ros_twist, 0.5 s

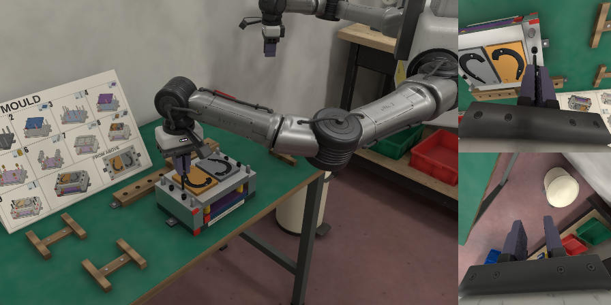R 522 -212 187, 0 1 -100, 27 -96 -1, 28. L 603 534 179, -1 0 -100, 78 63 0, 6. Base. Camera 312 1279 754, 19 -80 -56, -97 -24 1

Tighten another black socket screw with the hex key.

right_twist: {linear: {x: 0.000, y: 0.000, z: 0.000}, angular: {x: 0.00, y: 0.00, z: 0.00}}
right_gripper: {position: 0.028}
left_twist: {linear: {x: 0.000, y: 0.000, z: -0.014}, angular: {x: 0.01, y: 0.01, z: 0.07}}
left_gripper: {position: 0.000}
cmd_vel: {linear: {x: 0.000, y: 0.000}, angular: {z: 0.000}}
